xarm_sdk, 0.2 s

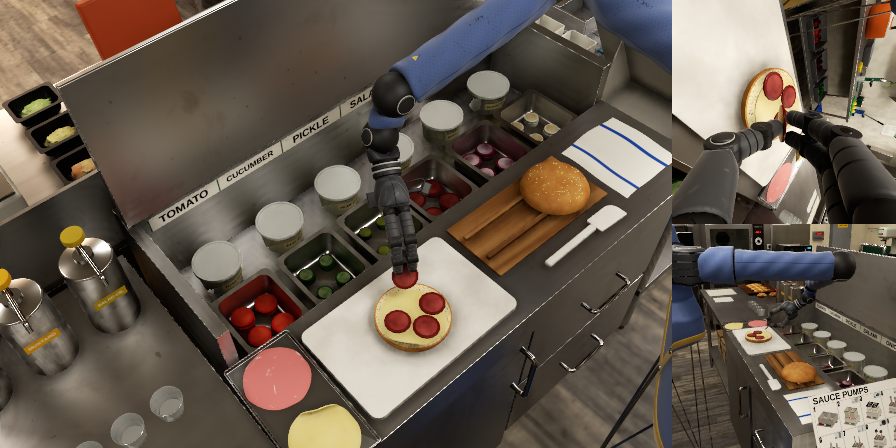R 656 -99 215, -43 66 -62, -32 52 79, 2, tips 0 -13 177, 15 12 178, -15 11 178. Base. Camera 379 702 1369, 30 -57 -77, -92 -39 -7
arm.set_servo_cartesian([655.9, -99.4, 214.5, 128.0, -0.6, -147.7])
arm.set_gripper_position(12)
arm.move_thumb(0.0, -13.2, 176.6)
arm.move_index(15.2, 11.6, 177.9)
arm.move_middle(-15.2, 11.3, 178.0)
base.move(0.0, 0.0, 0.0)

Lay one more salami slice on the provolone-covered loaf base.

arm.set_servo_cartesian([653.4, -73.5, 196.1, 127.5, -0.3, -146.7])
arm.set_gripper_position(0)
arm.move_thumb(0.0, -11.8, 176.0)
arm.move_index(15.2, 10.8, 177.7)
arm.move_middle(-15.2, 10.9, 177.3)
